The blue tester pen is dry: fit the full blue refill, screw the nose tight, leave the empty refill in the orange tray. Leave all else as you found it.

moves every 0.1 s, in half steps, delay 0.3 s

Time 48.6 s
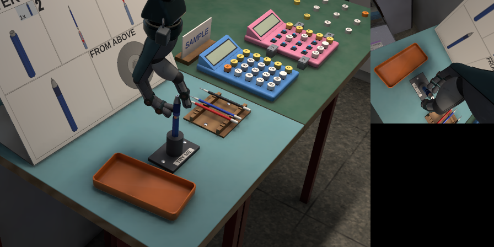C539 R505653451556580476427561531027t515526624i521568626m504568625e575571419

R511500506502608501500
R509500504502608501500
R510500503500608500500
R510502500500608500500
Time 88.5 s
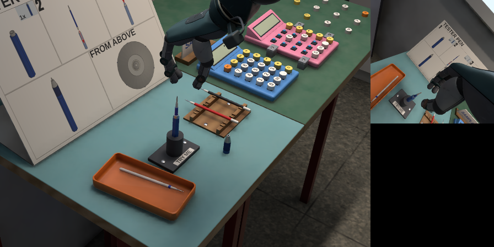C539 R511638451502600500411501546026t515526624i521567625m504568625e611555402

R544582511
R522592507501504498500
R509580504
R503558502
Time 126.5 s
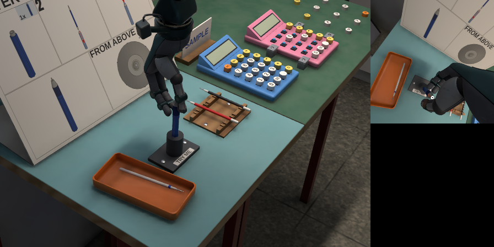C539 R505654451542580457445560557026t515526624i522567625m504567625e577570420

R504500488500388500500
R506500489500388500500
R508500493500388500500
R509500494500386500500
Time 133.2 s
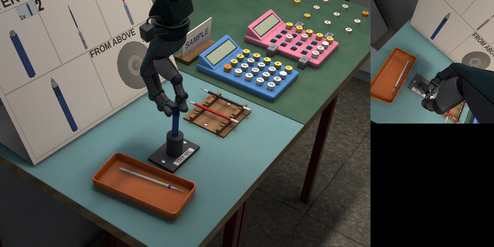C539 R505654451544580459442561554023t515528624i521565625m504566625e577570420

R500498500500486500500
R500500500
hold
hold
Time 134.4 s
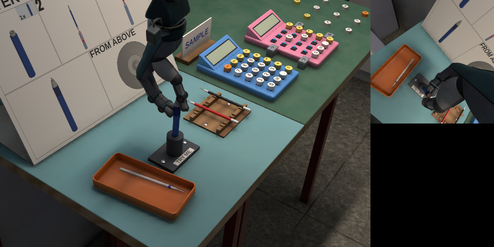C539 R505654451551580468433560543016t515529625i521562626m504559625e576571420

Rt500503499i500497499m500499499
Rt501511498i500492498m500498498
Rt502519495i500487496m501496497
Rt502520494i499487495m501494497
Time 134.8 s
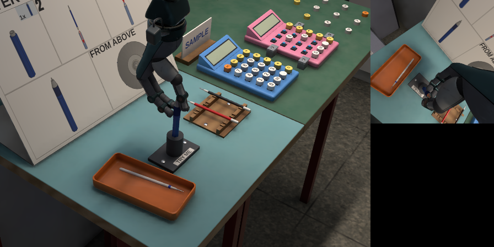C539 R505654451551580468433561543015t515528625i521562626m504554626e576571420

R502500501500510500500t501515495
R503500502500528500500t501516495i499485495
R505500504500552500500t502517494i499484494
R508500506498576499500t503519493i499483494
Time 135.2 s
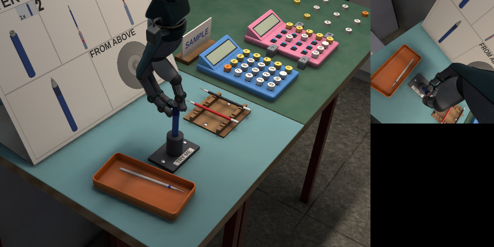C539 R505654452551580467433560543009t515533624i521561626m505553624e576570420

R511500506498596499500
R511500506498608499500
R512500504498612499500
R512500501498614499500
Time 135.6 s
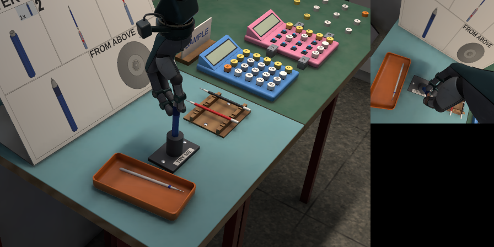C539 R506654452531580449458560568008t513533624i523560626m505553624e578569420

R513500500498610499500t506519493i497487494
R511500498498602499500
R510498500497584498500
R508500499497562498500
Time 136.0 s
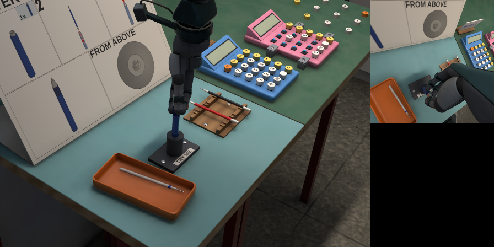C539 R506654451483580442521560577005t509535623i524558625m504554624e584565417

R506500499498538499500
hold
R503498502498504496500
hold
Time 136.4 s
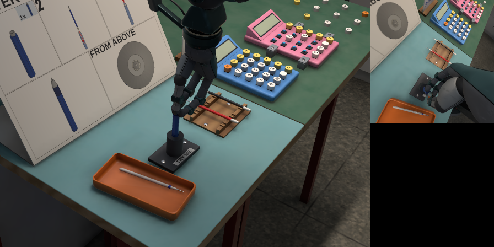C539 R506654451455580459558560555003t506537622i524557625m504554624e588563415

hold
hold
R505500504t506507498i498495498m500497499
Rt500499500i500500499m500499500
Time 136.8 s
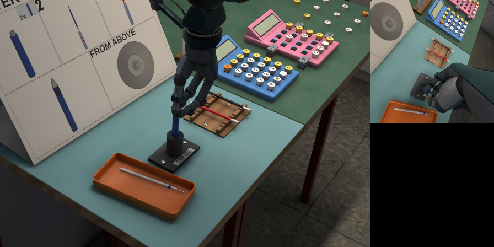C539 R506654451454580461560560553003t506538621i524557625m504555624e588563414

Rt500498500i500502500m500502500
Rt501497500i501505500m500505500
Rt503490501i501512501m500516500
Rt508484502i499516501m500516501
Rt510484502i498511501
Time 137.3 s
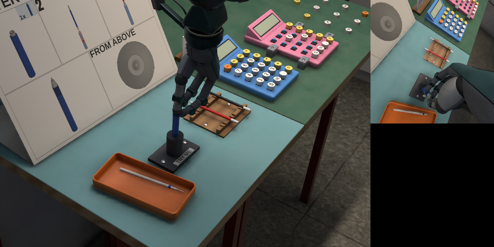C539 R507654452454580461560560552005t505535622i524557624m504554624e588563415

Rt507493502i497504501
Rt503499501i498500500
hold
Rt500502500
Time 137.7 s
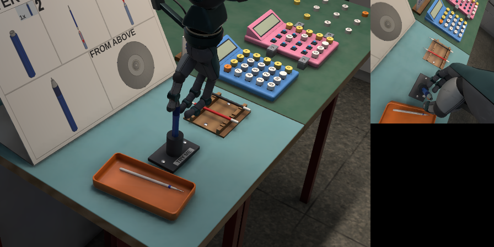C539 R507654452455580460561560552035t512522623i524572625m504571625e588563415

Ri499500500
R500486500
R500464500
R500442500
R500426500
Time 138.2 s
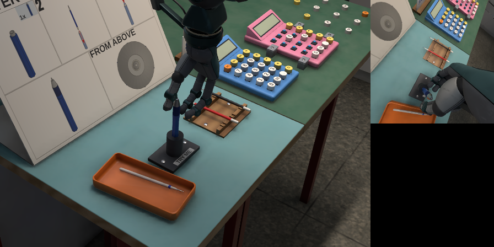C539 R507654452455580460560560552036t515521624i522572625m504572625e588563415

R503420500502492504500
R511424496506478509500
R522440491509464514500
R530462487514452515500
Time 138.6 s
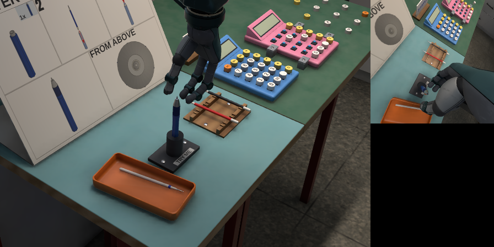C539 R507643452455580460560560552036t515521624i521572625m504572625e591562413

R532478484518446516500
R532482484520444517500
R533482483524446515500
R533484483525446514500
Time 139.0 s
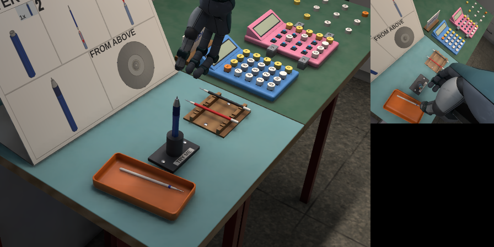C539 R511630450458579455540561569036t515521624i521572625m504572625e600558408

R533484483528446513500
R532484481529446512500
R529484482528452509500
R525486484525460507500
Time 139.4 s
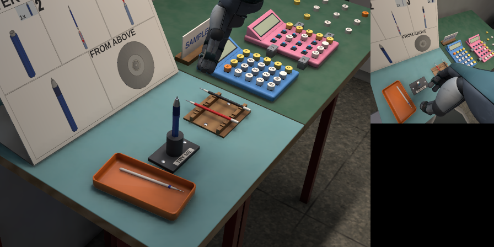C539 R518627446468582453501550587036t515521624i521572625m504572625e613555401

R517492490519472505500
R508496496
R501500498
hold
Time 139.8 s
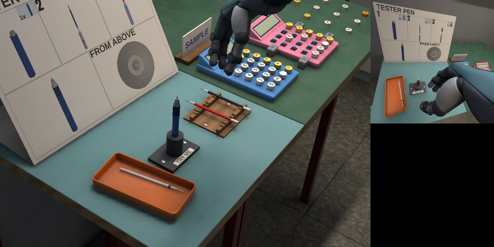C539 R524624443477589461467530589036t515521624i521572625m504572625e625555394

hold
hold
hold
hold
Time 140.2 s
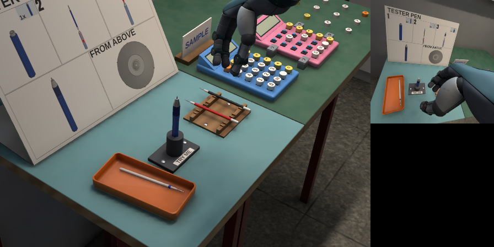C539 R526624442478590463461527588036t515521624i521572625m504572625e627555393

hold
hold
hold
hold
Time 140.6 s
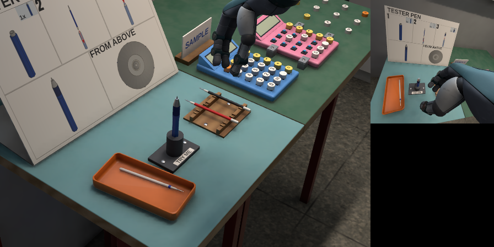C539 R526624442478590463461527588036t515521624i521572625m504572625e627555393

hold
hold
hold
hold
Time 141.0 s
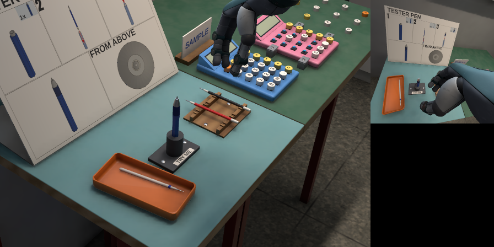C539 R526624442478590463461527588036t515521624i521572625m504572625e627555393

done
